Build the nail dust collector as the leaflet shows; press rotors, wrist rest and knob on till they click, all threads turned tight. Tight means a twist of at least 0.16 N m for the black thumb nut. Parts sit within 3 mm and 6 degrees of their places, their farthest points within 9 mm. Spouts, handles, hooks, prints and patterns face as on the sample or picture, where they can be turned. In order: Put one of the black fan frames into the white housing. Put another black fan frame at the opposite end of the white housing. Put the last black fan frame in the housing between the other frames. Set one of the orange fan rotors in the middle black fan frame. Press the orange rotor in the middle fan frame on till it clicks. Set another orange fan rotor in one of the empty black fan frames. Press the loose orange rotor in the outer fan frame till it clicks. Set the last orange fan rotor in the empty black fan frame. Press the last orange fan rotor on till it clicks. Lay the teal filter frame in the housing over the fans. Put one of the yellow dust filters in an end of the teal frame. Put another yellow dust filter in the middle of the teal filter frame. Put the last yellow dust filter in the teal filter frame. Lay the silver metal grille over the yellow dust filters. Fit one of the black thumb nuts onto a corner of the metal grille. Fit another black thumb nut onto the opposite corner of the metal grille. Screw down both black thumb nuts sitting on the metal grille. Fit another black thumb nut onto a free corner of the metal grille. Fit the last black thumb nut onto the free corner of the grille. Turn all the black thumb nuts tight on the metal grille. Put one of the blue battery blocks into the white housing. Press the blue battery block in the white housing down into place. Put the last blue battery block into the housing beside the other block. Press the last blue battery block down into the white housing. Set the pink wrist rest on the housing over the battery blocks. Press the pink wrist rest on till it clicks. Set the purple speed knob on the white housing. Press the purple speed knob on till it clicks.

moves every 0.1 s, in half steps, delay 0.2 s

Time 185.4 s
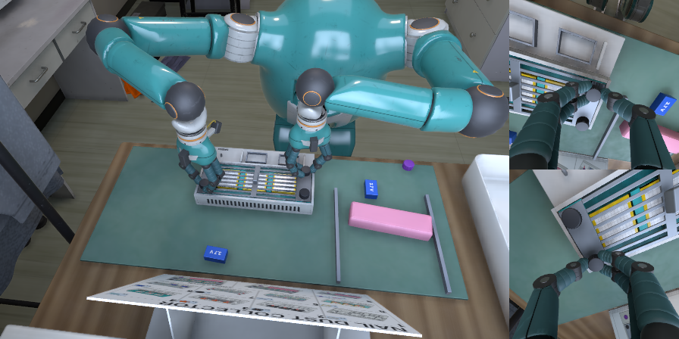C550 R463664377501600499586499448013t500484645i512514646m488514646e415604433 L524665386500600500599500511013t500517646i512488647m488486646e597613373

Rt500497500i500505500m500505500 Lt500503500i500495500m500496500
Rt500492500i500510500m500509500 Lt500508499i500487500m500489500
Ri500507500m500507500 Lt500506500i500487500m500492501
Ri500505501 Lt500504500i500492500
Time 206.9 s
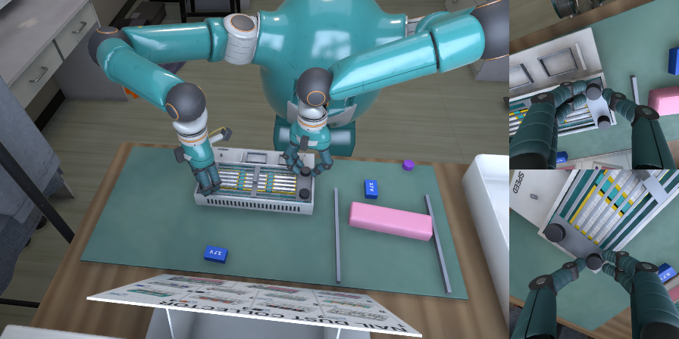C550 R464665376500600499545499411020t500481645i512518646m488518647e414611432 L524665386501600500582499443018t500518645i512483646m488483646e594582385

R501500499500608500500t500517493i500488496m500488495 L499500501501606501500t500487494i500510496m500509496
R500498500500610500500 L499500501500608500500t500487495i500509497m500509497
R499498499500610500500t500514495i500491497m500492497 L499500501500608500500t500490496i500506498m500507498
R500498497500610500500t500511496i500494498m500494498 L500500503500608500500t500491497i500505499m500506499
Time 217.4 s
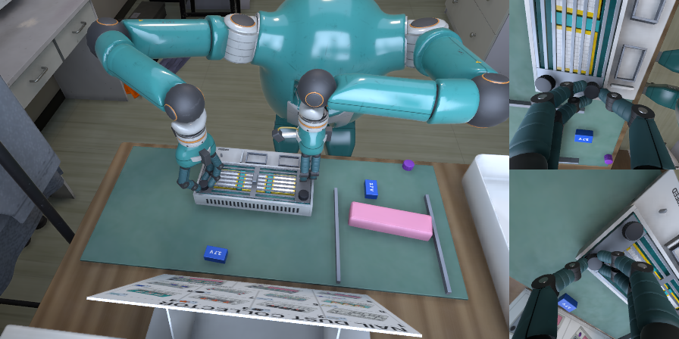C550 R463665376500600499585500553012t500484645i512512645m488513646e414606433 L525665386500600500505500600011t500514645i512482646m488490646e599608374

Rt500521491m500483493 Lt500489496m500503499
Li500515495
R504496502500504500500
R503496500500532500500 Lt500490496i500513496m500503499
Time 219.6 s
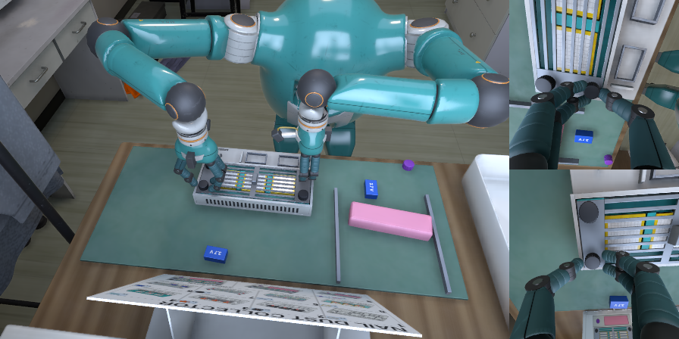C550 R464664376501600499599499483032t500473645i512522646m488523646e414606433 L524665386499600500505500600012t500515645i512482646m488488646e599608374

R500496500500484500500t500501500i500501500
R500494500500466500500e501492501 Lt500490496i500516494
R500496500500440500500 Lm500503499
R499498501500416500500 Lt500489496i500517494m500504499
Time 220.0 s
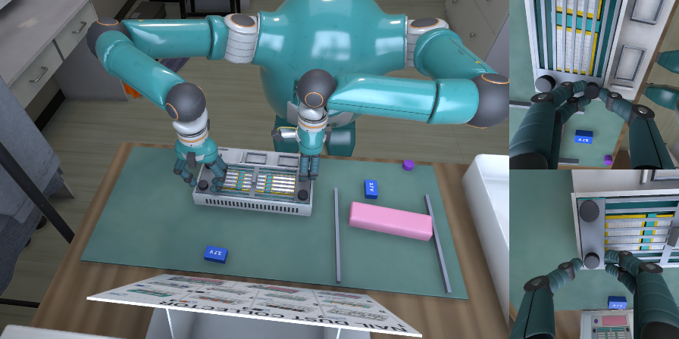C550 R464664376501600499600499491033t500474645i512524646m488524646e415605433 L524665386499600501505500600012t500515645i512482646m488489646e598608374

R499502501500406500500
R500502500500404500500 Li500516494m500503499
R500500500500404500500e500500500 Lt500490496i500514495m500502499
R500500500500404500500 Lt500491496i500513495m500501499
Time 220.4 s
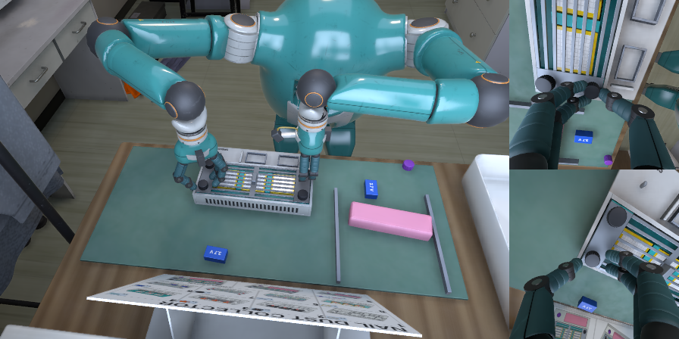C550 R463664376501600499586500552033t500474645i512524646m488524646e414606433 L524665386499600500505500600012t500515645i512483646m488489646e598608374

R500498500500404500500 Lt500492497i500512496
R500500500500402500500 Li500511496m500500499
R500500500500402500500 Li500512496m500501500
R500500500500404500500e500500500 Lt500491497
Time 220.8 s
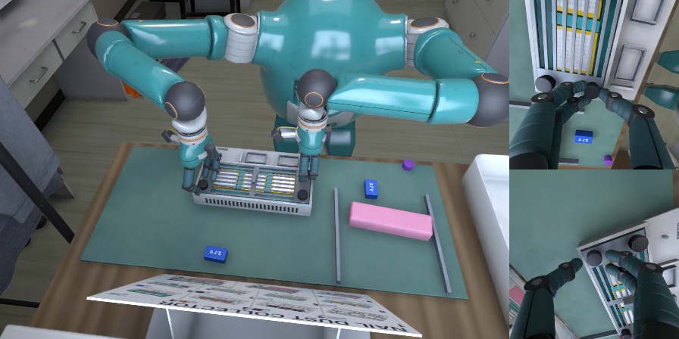C550 R464664376501600499529501596033t500474645i512524646m488524646e414607432 L524665386499600501505500600012t500515645i512483646m488489646e598608374

R500500500500404500500 Lt500490496i500514495m500503499
R500500500500404500500 Li500513495
R501500501500404500500 Lt500492497m500502499
R500500500500410500500e500500500 Li500512496m500501500
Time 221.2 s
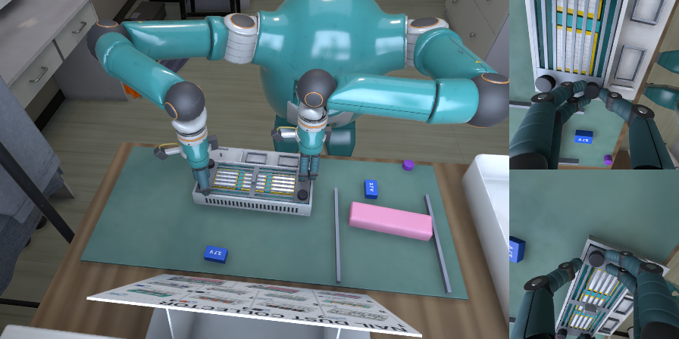C550 R464664376501600499458501591033t500474645i512524646m488524646e414608432 L524665386499600500505500600012t500515645i512482646m488488646e598608374

R500500500500442500500 Lt500493497
Li500511496
hold
Lt500494498m500499500
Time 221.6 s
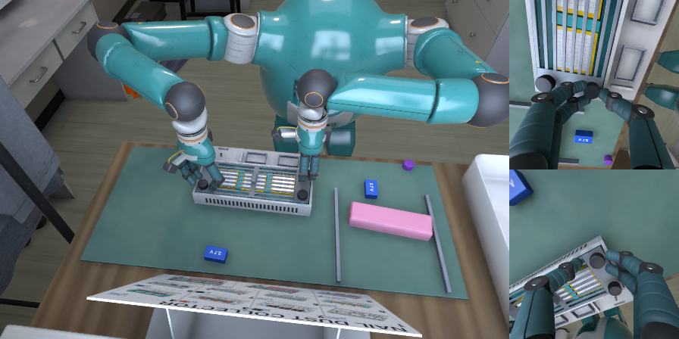C550 R464664376501600499418501557033t500474645i512524646m488524646e414608432 L524665386499600500505500600012t500515645i512482646m488488646e598608374

hold
hold
Lm500501500
R500502500
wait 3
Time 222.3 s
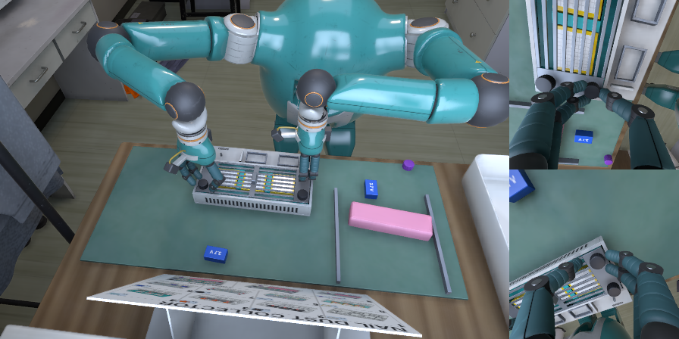C550 R464664376501600499418501557033t500474645i512524646m488524646e414608432 L524665386499600501505500600013t500515645i512482646m488488646e598608374

R497502506t500508500i500492500m500492500 Li500510497m500499500
R494504508t500503500i500498500m500498500
Rt500513496i500490498m500490498
Rt500505500i500495500m500495500 Lt500494498
hold
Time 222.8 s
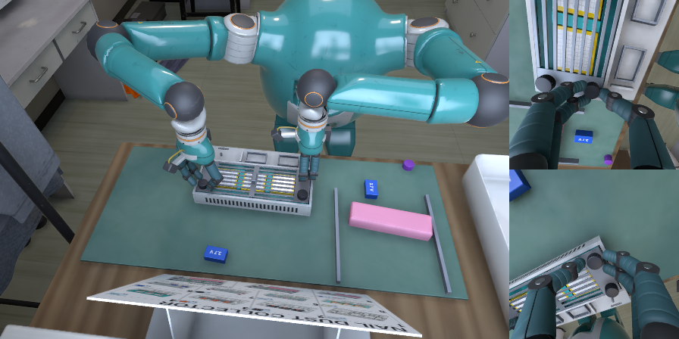C550 R463665377501600499418501557022t500480645i512520646m488519646e413608433 L524665386499600500505500600013t500515645i512482646m488488646e598608374

R499500501500502500500t500498501i500500501m500500501 L500500500
R499500501499516499500t500511495i500492497m500493497
R499502499500532500500t500522489i500484493m500484493
R499502499500538500500t500528485i500479490m500479490
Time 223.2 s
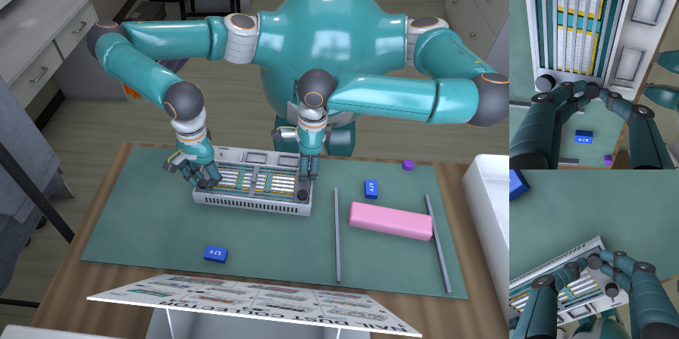C550 R463665377501600499421502561016t500482645i512515646m488515646e413608434 L524665386499600500505500600013t500515645i512482646m488488646e598608374

R500500500500536500500t500526486
R500500500500524500500t500526486i500480491m500478490
R500500500
hold
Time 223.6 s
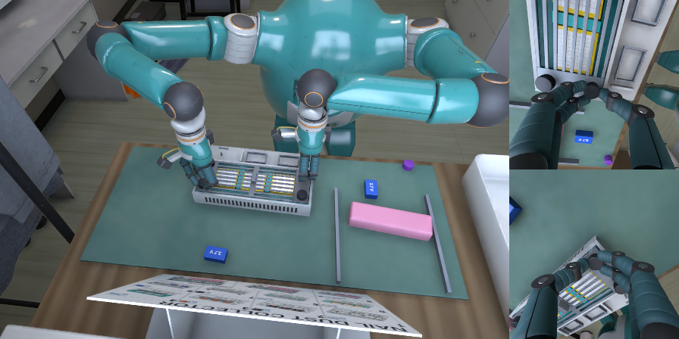C550 R463665377501600499438502578012t500485644i512513645m488515645e413608434 L524665386499600500505500600013t500515645i512482646m488488646e598608374

hold
R500500500500534500500
R500500500500566500500e501494501
R500500500500578500500
R500500500500574500500
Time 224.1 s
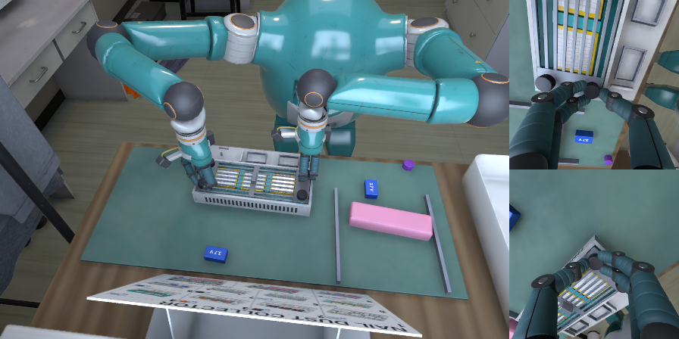C550 R463665377501600499453501588011t500485644i512513645m488514645e413608434 L524665386499600500505500600013t500515645i512482646m488488646e598608374

R500500500500548500500
hold
hold
hold
